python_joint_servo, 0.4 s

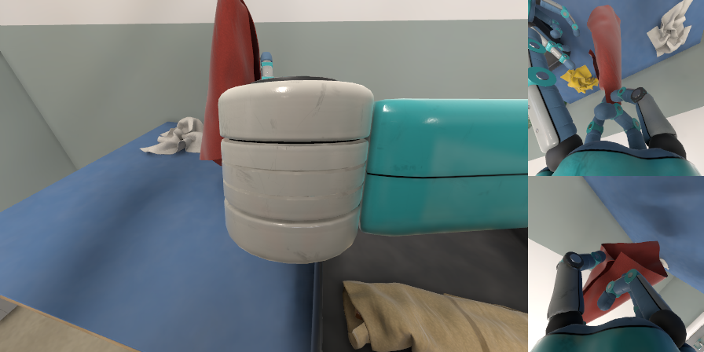R joints 61 11 -83 107 -12 -93 0, 442 71 149, 91 23 -35, -24 97 1, 35, tips 0 -28 123, -18 0 79, 0 21 123, -101 0 103. L joints 83 40 -44 99 -104 112 172, 496 142 339, 30 0 -95, -23 97 -7, 0, tips 0 -1 117, 98 0 106, 0 -13 126, 17 0 79. Torso joints 467. Base. Head 11 35. Camera 163 17 277, 80 16 -58, 20 -98 0
right.servo_j([1.061, 0.186, -1.442, 1.875, -0.202, -1.626, -0.003])
right.gripper.move(0.035)
right.move_thumb(0.000, -0.028, 0.123)
right.move_index(-0.018, 0.000, 0.079)
right.move_middle(0.000, 0.021, 0.123)
right.move_ring(-0.101, 0.000, 0.103)
left.servo_j([1.442, 0.701, -0.761, 1.726, -1.824, 1.952, 2.998])
left.gripper.move(0.000)
left.move_thumb(0.000, -0.001, 0.117)
left.move_index(0.098, 0.000, 0.106)
left.move_middle(0.000, -0.013, 0.126)
left.move_ring(0.017, 0.000, 0.079)
torso.move(0.467)
base.move(0.000, 0.000, 0.000)
head.move(0.200, 0.618)

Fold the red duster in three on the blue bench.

right.servo_j([1.053, 0.110, -1.489, 1.708, -0.378, -1.637, 0.092])
right.move_thumb(0.000, -0.028, 0.124)
left.move_thumb(0.000, -0.001, 0.116)
left.move_index(0.098, 0.000, 0.107)
left.move_middle(0.000, -0.009, 0.125)
left.move_ring(0.017, 0.000, 0.080)
head.move(0.199, 0.619)
